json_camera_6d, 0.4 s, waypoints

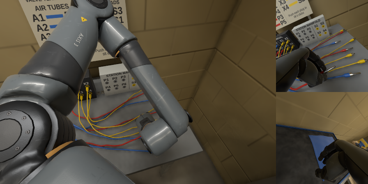R 541 293 184, -1 67 74, 83 42 -36, 23, tips 17 27 123, 25 66 124, 6 66 125, -13 40 67. L 57 155 550, 22 60 77, 47 63 -62, 8, tips 17 -36 123, 25 -60 125, 6 -61 124, -14 -42 56. Base. Head 35 48. Camera 609, 0 -67 -74
{"right": {"position": [0.541, 0.293, 0.184], "rotation": [0.553, -0.615, 0.562, 0.833, 0.416, -0.364], "gripper": 0.023, "thumb": [0.017, 0.027, 0.123], "index": [0.025, 0.066, 0.124], "middle": [0.006, 0.066, 0.125], "ring": [-0.013, 0.040, 0.067]}, "left": {"position": [0.057, 0.155, 0.550], "rotation": [0.854, -0.501, 0.138, 0.469, 0.628, -0.621], "gripper": 0.008, "thumb": [0.017, -0.036, 0.123], "index": [0.025, -0.060, 0.125], "middle": [0.006, -0.061, 0.124], "ring": [-0.014, -0.042, 0.056]}, "base": [0.000, 0.000, 0.000], "head": [0.612, 0.839]}

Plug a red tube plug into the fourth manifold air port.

{"right": {"position": [0.541, 0.293, 0.184], "rotation": [0.553, -0.615, 0.562, 0.833, 0.416, -0.365], "gripper": 0.022, "thumb": [0.016, 0.027, 0.124], "index": [0.025, 0.066, 0.124], "middle": [0.006, 0.067, 0.124], "ring": [-0.013, 0.040, 0.067]}, "left": {"position": [0.010, 0.123, 0.563], "rotation": [0.671, -0.685, 0.282, 0.708, 0.480, -0.518], "gripper": 0.000, "thumb": [0.021, -0.056, 0.116], "index": [0.024, -0.048, 0.120], "middle": [0.006, -0.052, 0.120], "ring": [-0.013, -0.043, 0.056]}, "base": [0.000, 0.000, 0.000], "head": [0.610, 0.839]}
